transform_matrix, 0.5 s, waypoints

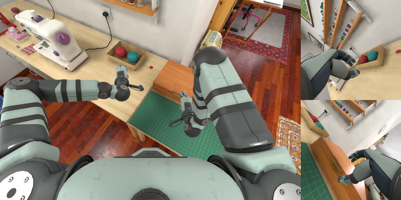R 431 -169 873, 58 -2 -81, 81 -2 58, 60, tips 13 3 104, 20 75 106, 5 75 105, -8 33 56. L 563 137 945, 57 5 -82, -80 -20 -57, 22, tips 13 -22 104, 20 -57 105, 5 -57 105, -8 -34 56. Base. Head 0 62. Camera 119 1 1472, 47 0 -89, 0 -100 0
right matrix: 0.029 0.813 0.582 0.431 1.000 -0.023 -0.017 -0.169 0.000 0.582 -0.813 0.873; gripper: 0.060; thumb: 0.013 0.003 0.104; index: 0.020 0.075 0.106; middle: 0.005 0.075 0.105; ring: -0.008 0.033 0.056
left matrix: 0.198 -0.798 0.569 0.563 -0.978 -0.204 0.053 0.137 0.073 -0.567 -0.820 0.945; gripper: 0.022; thumb: 0.013 -0.022 0.104; index: 0.020 -0.057 0.105; middle: 0.005 -0.057 0.105; ring: -0.008 -0.034 0.056
base: 0.000 0.000 0.000
head: -0.001 1.084

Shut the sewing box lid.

right matrix: 0.026 0.866 0.500 0.408 1.000 -0.025 -0.010 -0.179 0.003 0.500 -0.866 0.903; thumb: 0.012 0.003 0.104; middle: 0.005 0.076 0.105; ring: -0.008 0.034 0.055
left matrix: 0.198 -0.798 0.569 0.563 -0.978 -0.204 0.054 0.137 0.073 -0.567 -0.821 0.945; thumb: 0.013 -0.023 0.105; index: 0.020 -0.056 0.105; middle: 0.005 -0.057 0.106
